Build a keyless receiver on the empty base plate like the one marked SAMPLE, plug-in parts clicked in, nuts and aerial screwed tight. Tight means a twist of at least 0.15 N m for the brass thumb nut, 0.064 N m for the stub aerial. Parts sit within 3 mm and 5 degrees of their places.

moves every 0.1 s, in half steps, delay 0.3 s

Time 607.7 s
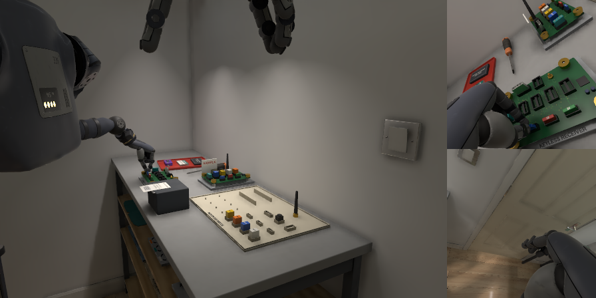C512 R493491322500600500600500505096t515488623i521606624m504606625r487607622l472604602e439475253 L418590555502600502417503445000t514456624i516446626m507457570r490459562l479460556e349539479

L498524499
L498528499
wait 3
L499526502
L502526501
L502528501
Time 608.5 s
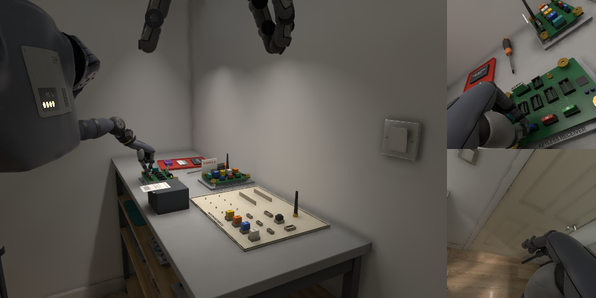C512 R493491322500600500600500505096t515488623i521606624m504606625r487607622l472604602e439475253 L418590554502600503417503445000t513455624i516446626m507457570r490459562l479460556e349539479

L502530501
hold
hold
hold
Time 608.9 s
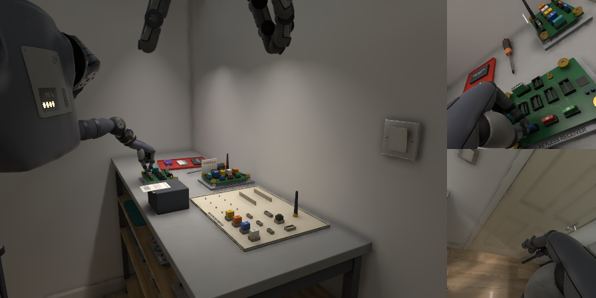C512 R493491322500600500600500505096t515488623i521606624m504606625r487607622l472604602e439475253 L418590555502600503417503445000t513456624i516446626m507457570r490459562l479460556e349539479

hold
L498524499
L501522498
L501516498
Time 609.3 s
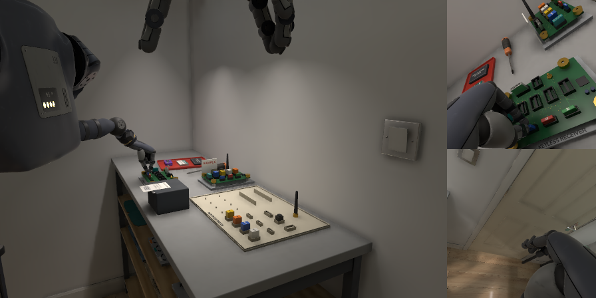C512 R493491322500600500600500505096t515488623i521606624m504606625r487607622l472604602e439475253 L418591555502600503417503445000t512455624i516446626m507457570r490459562l479460556e350539479

L501512498
L501512498
hold
hold
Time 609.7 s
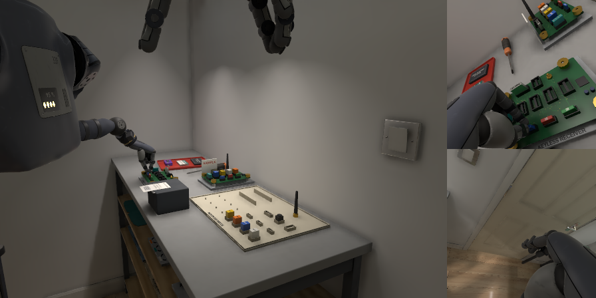C512 R493491322500600500600500505096t515488623i521606624m504606625r487607622l472604602e439475253 L418591555502600502417503445000t512455624i516446626m507457570r490459562l479460556e349539479

L501506498
L501500498
L501496498
L501488498t503494498
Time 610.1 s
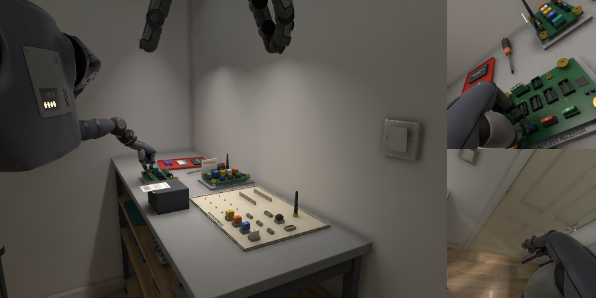C512 R493491322500600500600500505096t515488623i521606624m504606625r487607622l472604602e439475253 L418590555502600502417503445000t512456624i516446626m507457570r490459562l479460556e349539479

L506476495t502500499i500503499m500500501l500500501
L515466486t501511500i499491500m500500503r499500502l500500502e503504500
L538468466500502500500t501519500i499484500m500500504r500501503e513520490
L563476447t501518500i499484500r500501503l500500502e517524490
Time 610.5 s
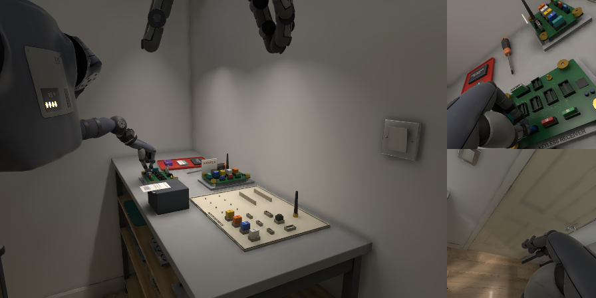C512 R493491323500600500600500505096t515488623i521606624m504606625r487607622l472604602e439475253 L419589554502600501417502445000t514457624i516447626m507457570r490459562l479460556e349538479

L575484437499502502500e517520498
L578488434
L579490432500502500500l501501501
L579492432500504500500
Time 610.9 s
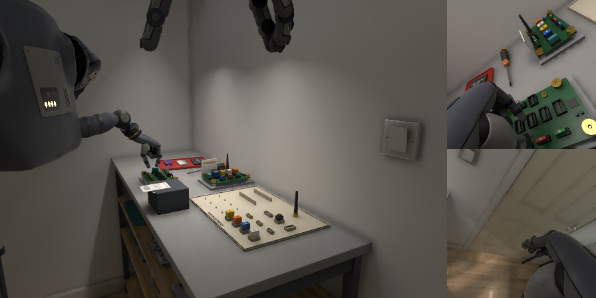C512 R493491323500600500600500505096t515488623i521606624m504606625r487607622l472604602e439475253 L429582546502600501416502446016t515475624i515432626m507457574r490460566l478460559e352542478

L581494433
L581496433
L579498432498502499500
L579498432500504500500
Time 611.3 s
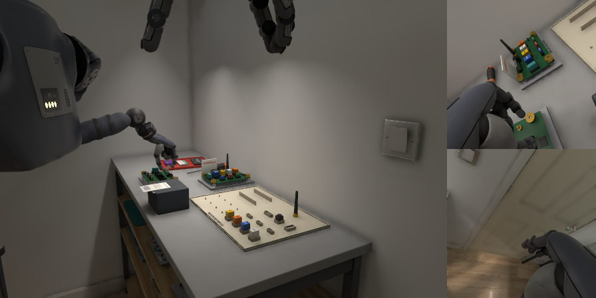C512 R493491323500600500600500505096t515488623i521606624m504606625r487607622l472604602e439475253 L447580531501600501415502447019t515477624i515430626m507457574r490460566l479461560e359548479

L578498434500504500500
L578500434
L579500432497502500500
L579500432
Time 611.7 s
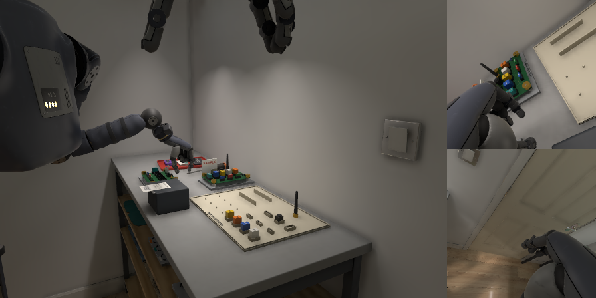C512 R493491323500600500600500505096t515488623i521606624m504606625r487607622l472604602e439475253 L465580516501600502414501449019t515478624i515430626m507457574r490460566l479461560e371554482

L579502432500504500500
L579504432
L578504434500502500500
L579504432
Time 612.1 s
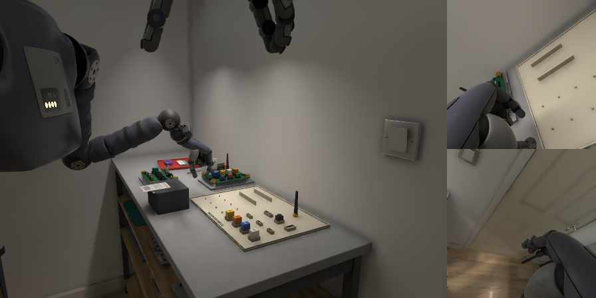C512 R493491323500600500600500505096t515488623i521606624m504606625r487607622l472604602e439475253 L482580501500600501413501450019t515478624i515430626m507457574r490460566l479461560e387559483

L579504432498502499500
L579506432498504499500
L578508434500504500500
L578510434
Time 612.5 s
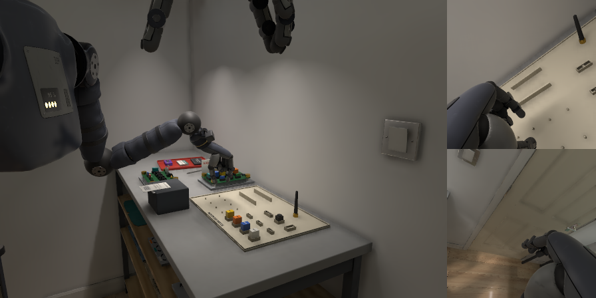C512 R493491323500600500600500505096t515488623i521606624m504606625r487607622l472604602e439475253 L500581487500600501413501451019t515478624i515430626m507457574r490460566l479461560e406564479

L578510434500502500500
L579512432
L578518434498502499500
L573524437498504499500
